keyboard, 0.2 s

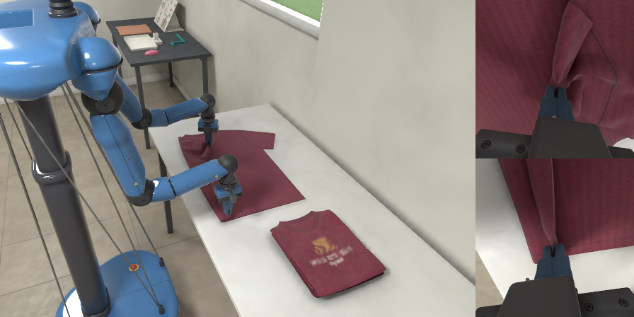R -23 1013 1119, 0 100 0, 91 0 41, 4. L -128 1004 1609, 0 100 -1, -100 0 10, 3. Base. Camera 1050, 1 56 83, 100 -2 0

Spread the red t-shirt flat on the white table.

R> d1 f3 w1 x3 L> d5 f10 w2 e2 x2
